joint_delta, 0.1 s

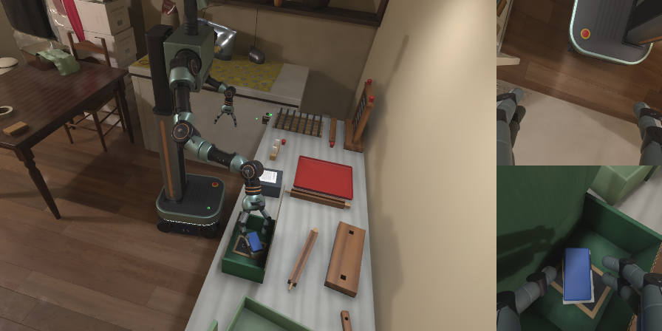R joints 17 57 63 26 -69 133, 473 -780 931, 18 -54 -82, -88 -46 12, 55, tips 0 -37 146, 12 35 147, -12 35 147. L joints -38 26 109 29 -74 17, 180 321 678, -9 -10 -99, -98 -18 11, 126, tips 0 75 145, 12 -74 147, -12 -74 147. Torso joints 742. Base. Camera 453 -1456 1831, -3 76 -65, 99 11 8

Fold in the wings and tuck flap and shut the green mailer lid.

R483526538526474516501i500499500m500500500 B500500500
